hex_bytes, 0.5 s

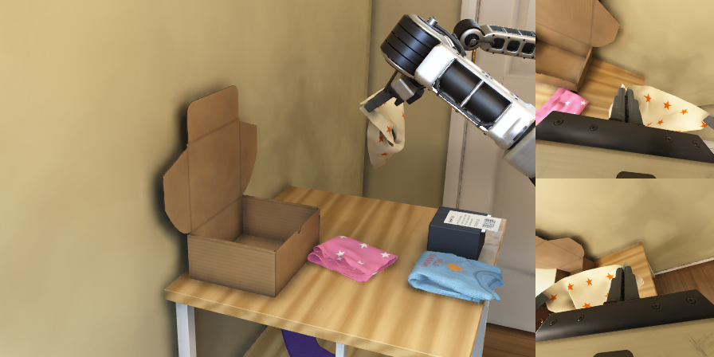R 325 332 1614, -76 63 18, 40 24 88, 3. L 230 333 1406, -63 63 45, 40 -23 89, 2. Base. Camera 652, 0 34 94, 100 0 0

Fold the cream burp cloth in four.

800800800800800800FAB800800800800800800FC1800800800
